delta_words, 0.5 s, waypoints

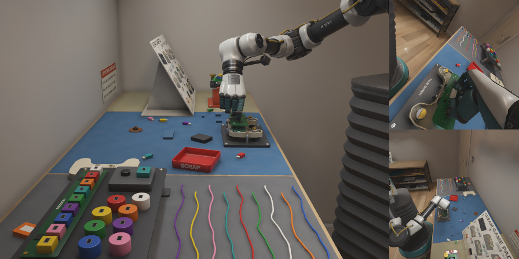R 129 319 1071, 0 100 0, -5 0 -100, 12, tips 17 27 106, 17 64 108, 6 44 66, -10 41 59, -22 41 54. Base. Camera 372, 0 31 95, 100 0 0

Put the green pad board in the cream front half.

R left 1 down 6 near 1 tipright 2 close 4t500501499i500497498m500500500r500499501l501499501 B500500500
